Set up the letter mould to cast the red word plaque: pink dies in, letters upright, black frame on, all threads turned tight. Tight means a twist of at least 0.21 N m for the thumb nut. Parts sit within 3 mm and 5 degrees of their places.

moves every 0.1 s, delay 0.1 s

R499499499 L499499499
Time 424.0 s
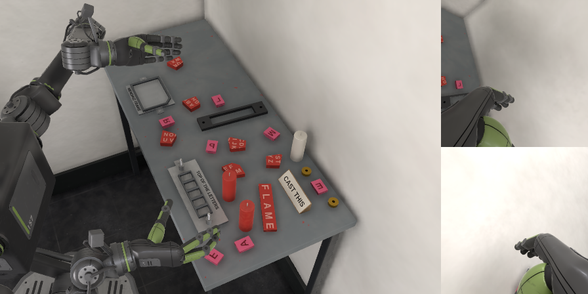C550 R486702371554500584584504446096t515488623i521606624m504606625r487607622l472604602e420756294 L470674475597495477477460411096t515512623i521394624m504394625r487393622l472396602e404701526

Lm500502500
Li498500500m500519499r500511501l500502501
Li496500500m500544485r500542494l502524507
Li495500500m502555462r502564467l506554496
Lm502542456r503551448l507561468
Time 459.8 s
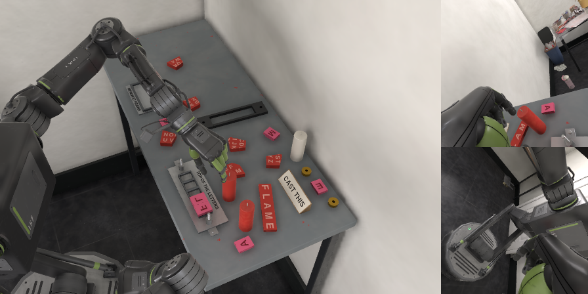C550 R459737346499594534400500499038t515510624i516583625m506544575r490540566l479539559e429706289 L497735423525595484428530563033t515487624i515420625m506457574r490459566l479461559e425693510

L510496501507515489500
L511497501507515489500
L512498502507514489500
L511501502507512489500
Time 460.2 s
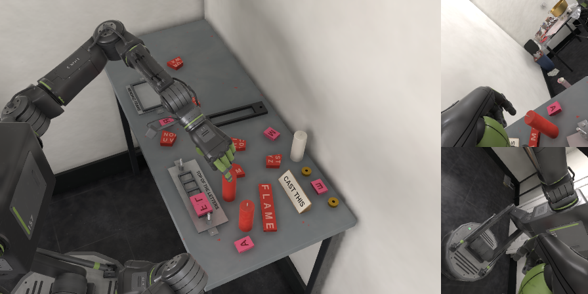C550 R459737346500594534400500499038t515510624i516583625m506544575r490540566l479539559e429706289 L503734424536592487449532580033t515487624i515420625m506457574r490459566l479461559e426695510

L509504501507511488500
L505507501506509490500
L502508501505507492500
L500505501
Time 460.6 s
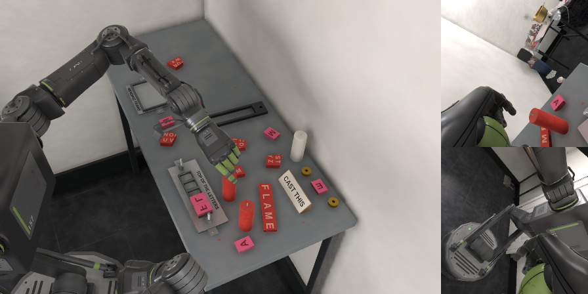C550 R459737346500594534400500499038t515510624i516583625m506544575r490540566l479539559e429706289 L507736424548587489466530589033t515487624i515420625m506457574r490459566l479461559e428698509

L499501500
L499499500500501500500
hold
hold
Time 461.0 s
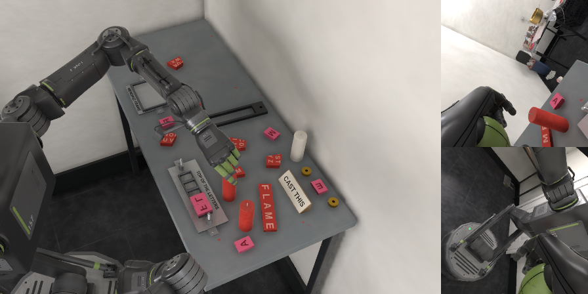C550 R459737346500594534400500499038t515510624i516583625m506544575r490540566l479539559e429706289 L507737424550586488470530591033t515487624i515420625m506457574r490459566l479461559e428700510

B501500501
B506499508
B516498522
B528496539
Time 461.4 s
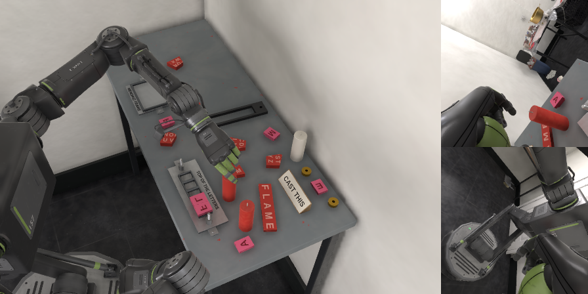C550 R461737347499594534400500497038t515510624i516583625m506544575r490540566l479539559e431706289 L508736426551586489468530590033t515487624i515420625m506457574r490459566l479461559e428700510

B539495552
B546495562
B550495567
B551495569
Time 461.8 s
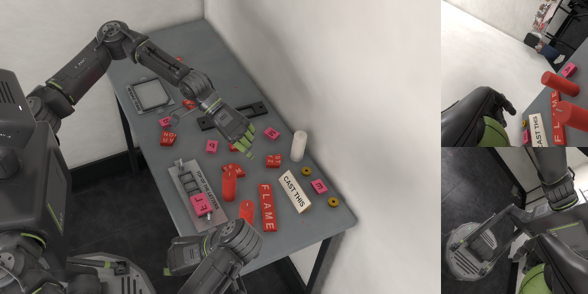C550 R487737362493594534402500481038t515510624i516583625m506544575r490540566l479539559e462706299 L520737448551586498454530584033t515487624i515420625m506457574r490459566l479461559e427700517

B549495567
B543496560
B537496551
B527497537
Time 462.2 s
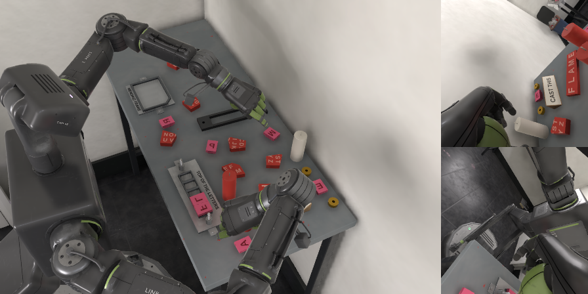C550 R512737386487594532407500462038t515510624i516583625m506544575r490540566l479539559e501706319 L528737476551586508439530573033t515487624i515420625m506457574r490459566l479461559e423700526

B516498521
hold
hold
hold
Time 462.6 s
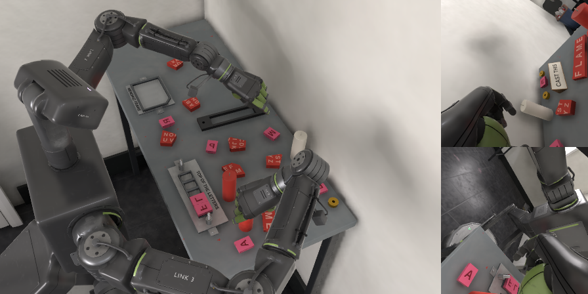C550 R518737393485594531410500457038t515510624i516583625m506544575r490540566l479539559e514706328 L529737485550586510435530570033t515487624i515420625m506457574r490459566l479461559e421699529

hold
hold
hold
hold
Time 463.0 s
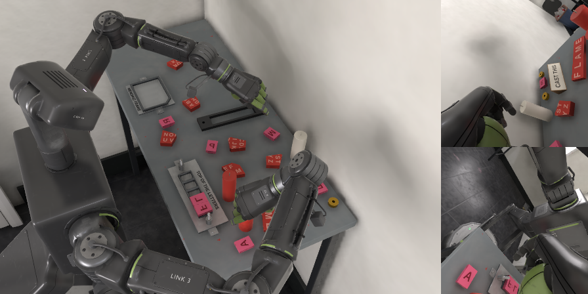C550 R518737393485594531410500457038t515510624i516583625m506544575r490540566l479539559e514706328 L529737484550586510435530570033t515487624i515420625m506457574r490459566l479461559e422700529

hold
R497506500
R497515501
R498525501
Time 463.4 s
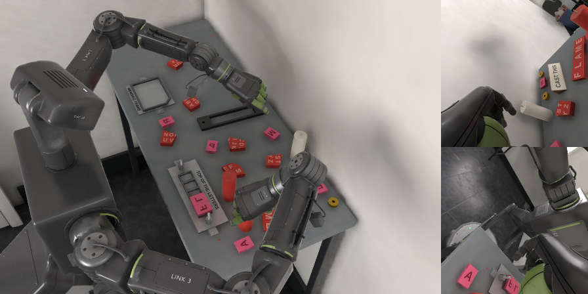C550 R518739393485594531410500457038t515510624i516583625m506544575r490540566l479539559e514706328 L529737484550586510435530570033t515487624i515420625m506457574r490459566l479461559e422700529

R499531501500500499500
R499535500
R498536499e500512498 L499499499
R499533499
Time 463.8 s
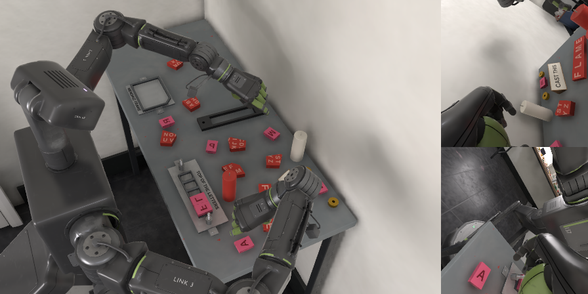C550 R517756394486594531410501457038t515510624i516583625m506544575r490540566l479539559e514714327 L529737484550586510435530570033t515487624i515420625m506457574r490459566l479461559e422700529

R499528500500499500500
R499522500
R499515500500500500500
R499508499 L499499500
